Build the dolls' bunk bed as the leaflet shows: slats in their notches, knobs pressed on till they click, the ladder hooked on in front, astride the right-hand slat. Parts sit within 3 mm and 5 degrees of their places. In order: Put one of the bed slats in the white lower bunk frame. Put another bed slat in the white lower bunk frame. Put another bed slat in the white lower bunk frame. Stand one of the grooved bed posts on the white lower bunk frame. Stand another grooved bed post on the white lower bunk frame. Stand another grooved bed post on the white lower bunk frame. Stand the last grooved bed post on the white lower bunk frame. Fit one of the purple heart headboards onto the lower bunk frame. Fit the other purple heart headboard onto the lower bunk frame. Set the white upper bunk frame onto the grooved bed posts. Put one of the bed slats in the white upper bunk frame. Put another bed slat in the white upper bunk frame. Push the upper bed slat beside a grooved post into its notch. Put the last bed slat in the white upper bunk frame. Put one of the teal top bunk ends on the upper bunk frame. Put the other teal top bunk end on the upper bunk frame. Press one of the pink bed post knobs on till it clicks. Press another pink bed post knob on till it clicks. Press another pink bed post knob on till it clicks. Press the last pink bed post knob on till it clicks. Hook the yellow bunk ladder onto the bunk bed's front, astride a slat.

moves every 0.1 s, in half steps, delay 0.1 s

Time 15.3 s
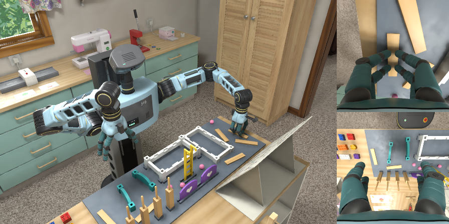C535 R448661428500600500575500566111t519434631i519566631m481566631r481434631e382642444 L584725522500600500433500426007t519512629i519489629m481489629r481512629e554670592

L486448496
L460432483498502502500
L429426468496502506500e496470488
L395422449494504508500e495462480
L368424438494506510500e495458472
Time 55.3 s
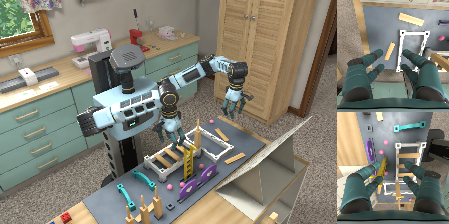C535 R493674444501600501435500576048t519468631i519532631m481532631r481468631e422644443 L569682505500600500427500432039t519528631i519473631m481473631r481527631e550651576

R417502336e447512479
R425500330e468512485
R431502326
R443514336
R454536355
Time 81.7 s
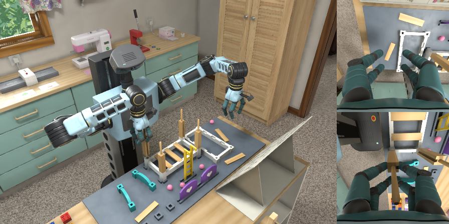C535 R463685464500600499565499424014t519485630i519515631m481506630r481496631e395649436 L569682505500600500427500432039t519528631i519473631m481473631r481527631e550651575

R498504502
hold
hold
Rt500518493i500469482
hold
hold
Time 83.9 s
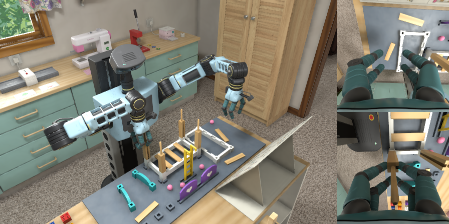C535 R463691464502600497565497424015t519484630i519515631m481506630r481496631e394651435 L569682505500600500427500432039t519527631i519473631m481473631r481527631e550651575

Rt500498500i500502500m500502500r500498500 L456522427500444500500t500497499i500504499m500503500r500495499e490482444
R498496500t500496500i500503500m500504500r500496500 L437534392500420500500t500492498i500512497m500512497r500488497e480478415
R498480500t500489500i500509500m500515500r500484500 L422542364500400500500t500501501i500498501m500498501r500503501e469476389
R498464500t500487500i500512500m500516500r500481500 L412548350500388500500
R494452500500502498500t500494501i500506500m500513500r500484500 L406550343498382500500
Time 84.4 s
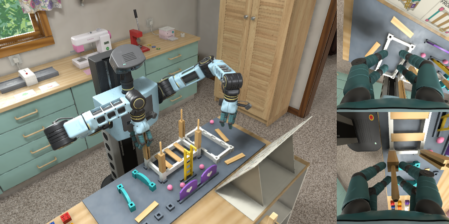C535 R463689464502600497565496424030t519476630i519522631m481516631r481486631e394651435 L559687488500600501464501407024t519521630i519481630m481481630r481518630e547648564

R488452496500508500500t500501501m500507500e490484510 L404552341498380498500i500497501
R467464481500528500500e468494509 L406552341498380498500
R445478462500550500500t500502500e442508504 L408552345498386498500
R428490438502574500500e424526502 L422550368496402498500
R422496420502592500500e418536502 L437546396496424498500
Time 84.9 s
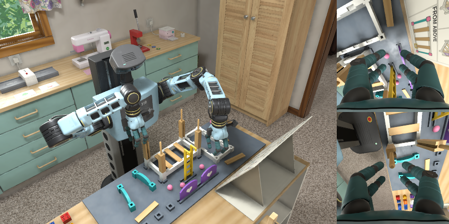C535 R458682460502600497551496414036t519474631i519527631m481526631r481474631e390649437 L542698457500600502542502409030t519523631i519477631m481477631r481523631e534649534

R437498404504604502500e432536502 L460538437496450498500
R457500395502610502500e452530501 L479528469
R485500388502612502500e478516499
R505500384502608502500 L500508498
R521500395500592500500
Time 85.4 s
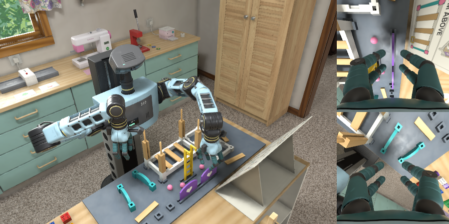C535 R448682441500600500483500401036t519474631i519527631m481526631r481474631e378655437 L535704446500600501566500424030t519523631i519477631m481477631r481523631e525656521

R524500415500572500500 L500500502
R522500445498546500500
hold
R506498490496510500500
hold
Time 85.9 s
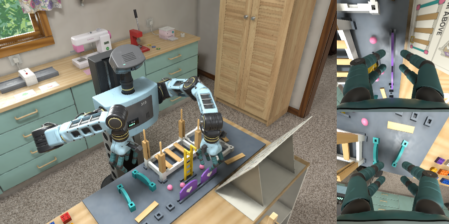C535 R452682427500600501446501416036t519474631i519527631m481526631r481474631e381655436 L535704445500600500566500425030t519523631i519477631m481477631r481523631e525656521

hold
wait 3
R502500504 L502500504
R504500506 L502500506
hold
R502498504
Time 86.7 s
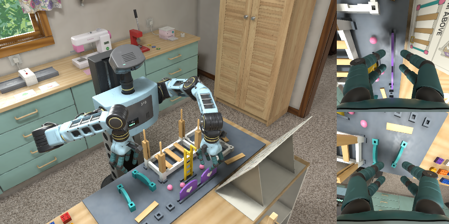C535 R452682426500600500445500416036t519474631i519527631m481526631r481474631e381655436 L535704446500600500566500424030t519523631i519477631m481477631r481523631e525656522

hold
hold
L500508504t500495500i500505500m500504500r500496500
L500520506500500502500
L502532506t500495500i500505500m500504500r500496500
L500538506t500495500i500505500m500504500r500496500
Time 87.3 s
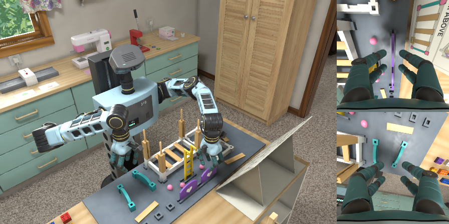C535 R452682427500600500445500416036t519474631i519527631m481526631r481474631e382654436 L535705446500600500566500425023t519519631i519480631m481479631r481520631e526656522

L500534504t500495500i500505500m500504500r500496500
L500528504t500495500i500505500m500504500r500496500
Lt500495500i500505500m500504500r500496500
L500508504t500495500i500505500m500504500r500496500
Lt500495500i500505500m500504500r500496500
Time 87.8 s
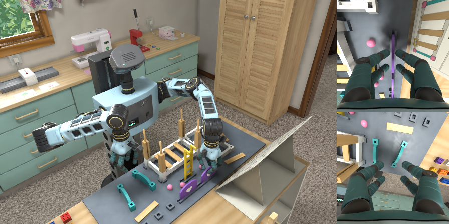C535 R452682427500600500445500416036t519474631i519527631m481526631r481474631e382654436 L535712446500600500566501425009t519512631i519487631m481485631r481515631e528657523

Lt500495500i500505500m500504500r500496500
Lt500500499i500500499m500504501r500496501
Lt500501499i500500499m500504500r500496500
Lm500499500r500495500
Lt500495498i500508497m500506497r500494497
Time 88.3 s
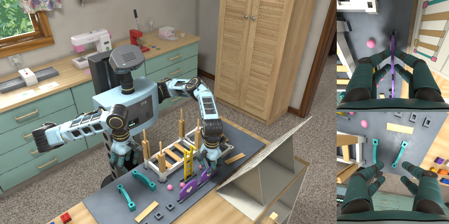C535 R452682427500600500445500416036t519474631i519527631m481526631r481474631e382654436 L535712446500600500566501424005t519510631i519489631m481490632r481510631e528657523

Lt500487495i500520491m500519491r500483491
Lt500481490i500529483m500529483r500473483
Lt500480489i500530481m500530481r500471481
hold
Lm500529482
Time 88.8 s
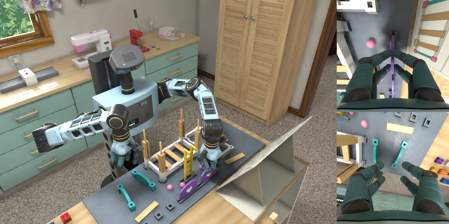C535 R452682427500600500445500416036t519474631i519527631m481526631r481474631e382654436 L535712446500600500566501425000t519507630i519491631m481491631r481507630e528657523

hold
L500492502
L500480504
L500456504
L500428504
L506402512500506500500
L517384528502516502500
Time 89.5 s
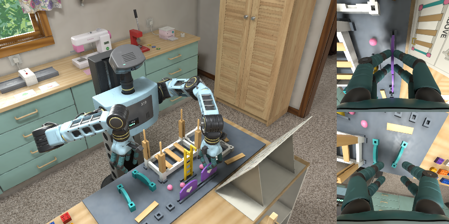C535 R452682427500600500445500416036t519474631i519527631m481526631r481474631e382654436 L536705446500600500566501425000t519507630i519491631m481491631r481507630e527656523

L534376559508536504500
L553374594514558508500
L557374620518580508500
L548376633522596509500e509444552
L522388635526604505500e492424564
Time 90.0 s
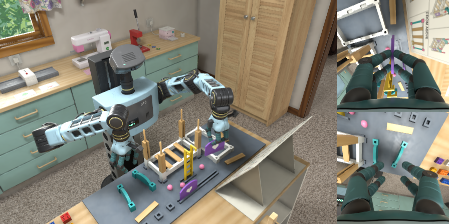C535 R452682427500600500445500416036t519474631i519527631m481526631r481474631e382654436 L543681460497600507537508408000t519507630i519491631m481491631r481507630e526649526

L492408628528606503500e482414574
L459436617530606499500e480416585
L429464606530606497500e481426592
L399484591528604493500
L374494579524600491500
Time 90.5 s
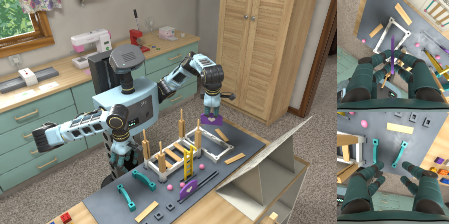C535 R452682427500600500445500416036t519474631i519527631m481526631r481474631e381654436 L539666483509597523468525409000t519507630i519491631m481491631r481507630e524633542

L372504560520586489500
L393518543514566490500
L429528526508542494500
L462534515
L484530508
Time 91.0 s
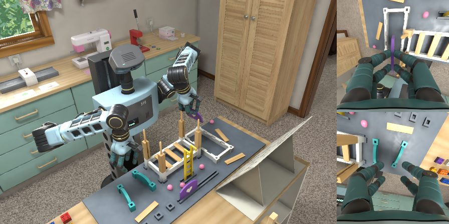C535 R452682427500600500445500416036t519474631i519527631m481526631r481474631e382654436 L519668493529593524432538437000t519507630i519491631m481491631r481507630e520626554

hold
L498510504
hold
hold
hold
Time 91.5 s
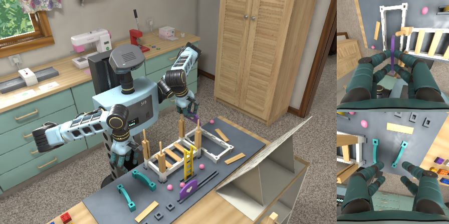C535 R452682427500600500445500416036t519474631i519527631m481526631r481474631e382654436 L518671494529593524430538439000t519507630i519491631m481491631r481507630e521626554

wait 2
L498500500502500500500i500530480r500473482
L496500496e488498492
L492502494502502498500
L490502492502502498500
L488502492502502498500
L490502492502502498500
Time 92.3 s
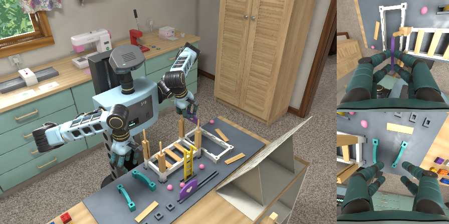C535 R452682427500600500445500416036t519474631i519527631m481526631r481474631e382654436 L517672492529592525430539440000t519507630i519491631m481491631r481507630e519626553

L490502492502502498500
L490502492502502498500
L488504492502502500500
L490506492504502502500
L490506492
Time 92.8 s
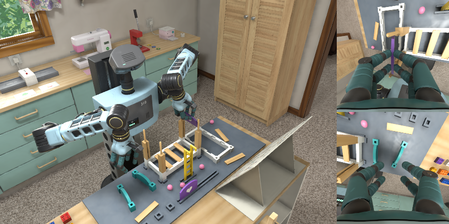C535 R452682427500600500445500416036t519474631i519527631m481526631r481474631e382654436 L515672490531591527430541441000t519507630i519491631m481491631r481507630e518626549

L492506494502504502500
L492506496
L494504498
L496504498498502498500
L496502498496498498500
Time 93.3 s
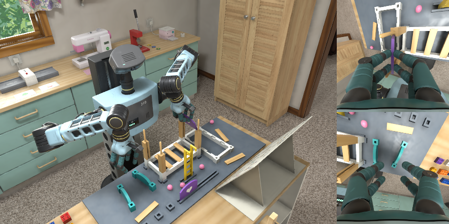C535 R452682427500600500445500416036t519474631i519527631m481526631r481474631e382654436 L513673488530591528428541443000t519507630i519491631m481491631r481507630e517627547

L496502500496496498500
L498500502492494502500
L502498506490494508500
L506496510486496514500
L510496512484498518500
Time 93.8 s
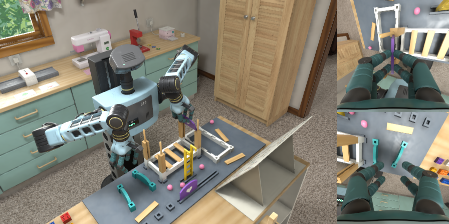C535 R452682426500600500445500416036t519474631i519527631m481526631r481474631e382654436 L512674488529592525430539440000t519507630i519491631m481491631r481507630e517626548

L512496514483498520500
L514498514483500520500
L514500514483500520500
L514502514483500520500
L514502514484500518500
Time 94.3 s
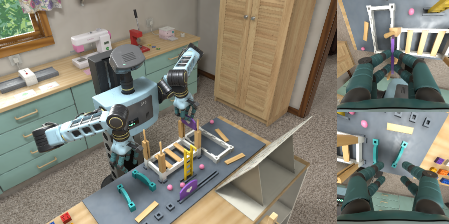C535 R452682427500600500445500416036t519474631i519527631m481526631r481474631e382655436 L514674490517597515426523436000t519507630i519491631m481491631r481507630e524627555

L514502514484500518500e529510541
L512502514486500516500
L512502514488500516500
L508502510
hold
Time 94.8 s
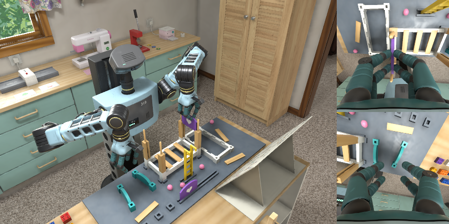C535 R452682427500600500445500416036t519474631i519527631m481526631r481474631e382655436 L517674492506600504425507435000t519507630i519491631m481491631r481507630e530630564

L500500504498500502500
hold
hold
L500502502
L500510502
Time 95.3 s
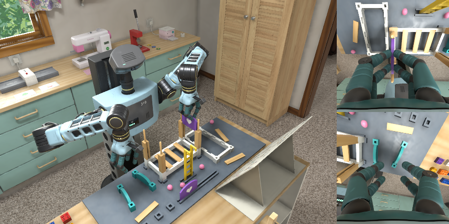C535 R452682427500600500445500416036t519474631i519527631m481526631r481474631e382655436 L517675492503600502424504435000t519507630i519491631m481491631r481507630e532630565

L502524502i500531480r500473484
L502542502
L500558502
L500570502
L498572504e514512498
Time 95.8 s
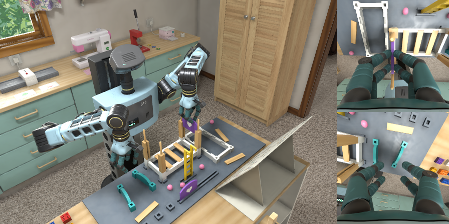C535 R452682427500600500445500416036t519474631i519527631m481526631r481474631e382655436 L517680492503600503425504435000t519507630i519491631m481492631r481507631e533632565

L500572504
L500566504
L500554502
L500540502
L500524502
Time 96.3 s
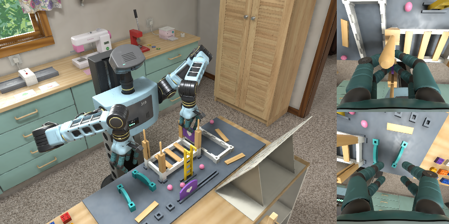C535 R452682427500600500445500416036t519474631i519527631m481526631r481474631e382654436 L517694492503600503424504435000t519507630i519491631m481492631r481507631e536634565

L498512502
hold
hold
hold
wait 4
R512504502500512500500t500503499i500496499m500497499r500504499 Lt500490496i500517492m500515493r500486493
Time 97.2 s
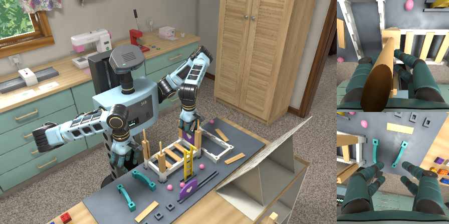C535 R452682427500600500445500416036t519474631i519527631m481526631r481474631e382654436 L517697492503600502424504435000t519507630i519491631m481492631r481507631e537635564

R530508503500528500500t500508498i500488497m500489497r500512497 L500498502t500501500i500501500m500500499r500499500
R562518502500554500500t500503499i500495499m500495499r500505499 Lt500502500i500498500m500498500r500502500
R590528500500578500500t500508498i500488497m500488497r500512497e572472498 L500494502t500504500i500496500m500496500r500504500
R612536501500598500500t500497501i500504501m500504501r500496501e590468502 L500480502t500508500i500492500m500493500r500509500
R624540501498610498500i500505502m500505502 L500458502t500508501i500492500m500493500r500509500
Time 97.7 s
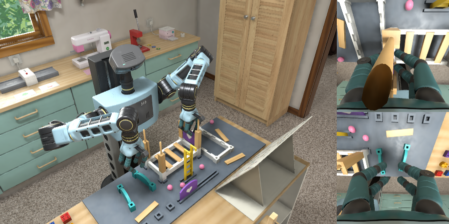C535 R462685426500600501423500436018t519482629i519516629m481516629r481484629e388652435 L517697492503600502424504435007t519511630i519488631m481488631r481511631e537635564

R630542502498618498500 L500418502i500495500m500495500r500506500
R632542500498620498500r500496501 L502388504m500498500e476478507
R632542500498620498500 L514384510e480480513
R634542500498620498500 L533402523498500500500e489488524
R632542500496618498500 L571436544498500502500e515508544
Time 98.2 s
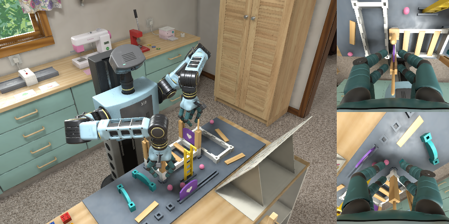C535 R488693426499600501401499510029t519477631i519523631m481522631r481477631e411648437 L518680493503600502424504435020t519518631i519482631m481482631r481518631e534632566

R628544502496614498500 L604468565e534528565
R610542503496596498500 L632494582498498504500e546544577
R586540502498576498500 L640514586e546554581
R554532501498548496500 L622530577498500502500
R526522501498526496500 L594540561500500502500
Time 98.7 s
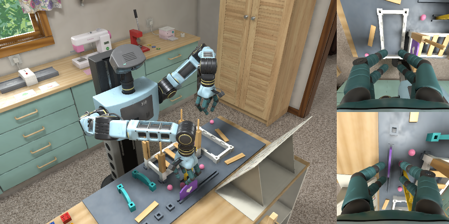C535 R510702426499600501429499570029t519477631i519523631m481523631r481477631e435652445 L540675506500600500425500434020t519518631i519482631m481482631r481518631e540637578

R508512500 L559540540
L529532521
L510520508
hold
hold
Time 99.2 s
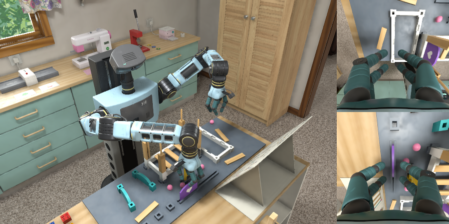C535 R512704426501600500434500576029t519477631i519523631m481523631r481477631e438653446 L550682512499600500425499434020t519518631i519482631m481482631r481518631e544645586

hold
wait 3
R494500498 L496498500
hold
hold
hold
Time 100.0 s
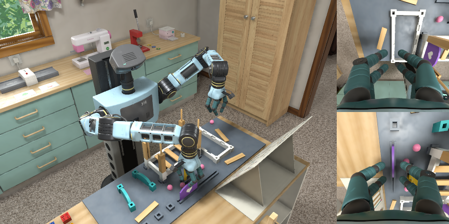C535 R512704426501600500434500575029t519477631i519523631m481523631r481477631e438653446 L550682512500600500425500434020t519518631i519482631m481482631r481518631e544645586

L498498500
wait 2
R496510500500500502500t500504500i500495500m500495500r500505500
R496520500
R496532500502500502500t500504500i500495500m500495500r500505500
R496538500t500504500i500495500m500495500r500505500
R496536500t500504500i500495500m500495500r500505500
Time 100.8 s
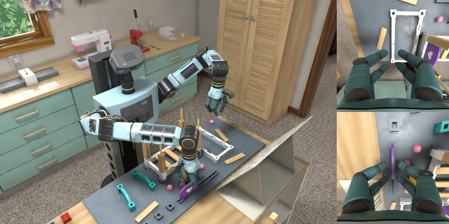C535 R512707425500600500434500575021t519481631i519518631m481518631r481481631e438654445 L550682512500600500425500434020t519518631i519482631m481482631r481518631e544645586

R496528500t500504500i500495500m500495500r500505500
R496518500t500504500i500495500m500495500r500505500
Rt500504500i500495500m500495500r500505500
Rt500504500i500495500m500495500r500505500
R498500502t500504500i500495500m500495500r500505500
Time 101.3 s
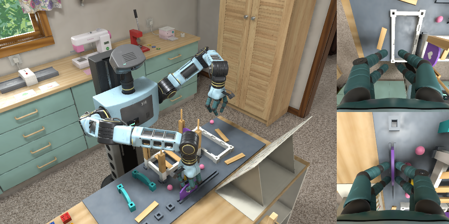C535 R512712425499600501434499575008t519487631i519511631m481511631r481489631e437656444 L550682512500600500425500434020t519518631i519482631m481482631r481518631e544645586

Rt500504500i500494500m500499500r500500499
Rt500501500i500498499m500498499r500502499
Rt500507497i500487494m500487494r500514494
Rt500514492i500476486m500476486r500525487
Rt500520488i500470479m500469480r500531480
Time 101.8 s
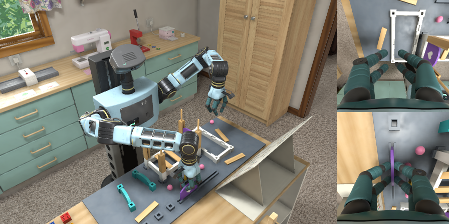C535 R512712425499600501434499576001t519490631i519508631m481508631r481491631e437656444 L550682512500600500425500434020t519518631i519482631m481482631r481518631e544645586

Rt500518490i500470480r500530481
hold
Rm500471481
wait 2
R498488500
R498474500
R498448500
